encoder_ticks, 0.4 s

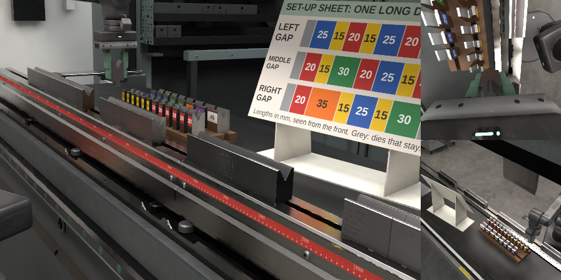R joints 19 14 81 0 84 97, 429 -196 127, 0 0 -100, -90 44 -1, 36. Torso joints 349. Base. Camera -744 -1184 339, 84 48 -25, 50 -86 3
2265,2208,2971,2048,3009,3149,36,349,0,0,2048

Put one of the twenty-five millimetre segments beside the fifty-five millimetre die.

2243,2123,3060,2049,3009,3171,0,349,0,0,2048
